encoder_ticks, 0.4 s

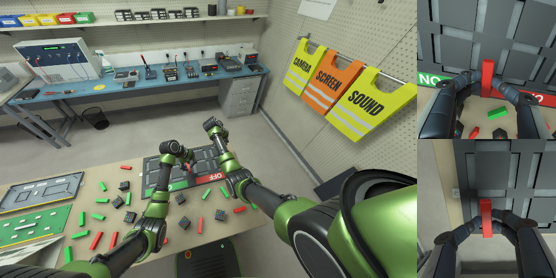R joints -8 32 67 -40 -97 -96, 663 -205 864, -1 0 -100, -15 99 1, 13, tips 0 -15 145, 12 15 146, -12 14 147. L joints -16 15 94 35 -90 122, 545 25 867, -1 1 -100, 16 -99 -1, 13, tips 0 15 145, 12 -15 146, -12 -15 146. Torso joints 624. Base. Camera 111 -15 1626, 63 -12 -76, -19 -98 0
1951,2417,2814,1591,939,952,13,0,-15,145,12,15,146,-12,14,147,1867,2220,3122,2446,1022,3432,13,0,15,145,12,-15,146,-12,-15,146,624,0,0,2048

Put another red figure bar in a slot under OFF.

1991,2453,2704,1595,988,1008,0,0,-4,141,12,7,143,-12,4,143,1836,2280,2983,2462,1071,3353,0,0,6,142,12,-6,143,-12,-6,143,624,0,0,2048
